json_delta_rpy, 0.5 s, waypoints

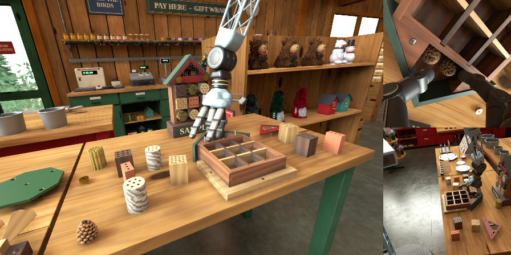R 694 -77 69, -5 20 -98, -21 95 21, 42, tips 0 -35 175, 30 125 157, 0 30 177, -30 124 157. Base. Camera 317 434 325, 66 -67 -33, -72 -69 -5

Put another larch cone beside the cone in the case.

{"arm": {"position": {"x": -0.8, "y": -0.5, "z": -0.8}, "rotation": {"roll": 0.2, "pitch": 0.4, "yaw": -0.5}, "grip": 0.69, "thumb": {"thumb_x": 0.0, "thumb_y": -22.6, "thumb_z": 1.4}, "index": {"index_x": 0.0, "index_y": 0.0, "index_z": 0.2}, "middle": {"middle_x": 0.0, "middle_y": 40.2, "middle_z": 1.2}, "ring": {"ring_x": 0.0, "ring_y": 0.0, "ring_z": 0.8}}}
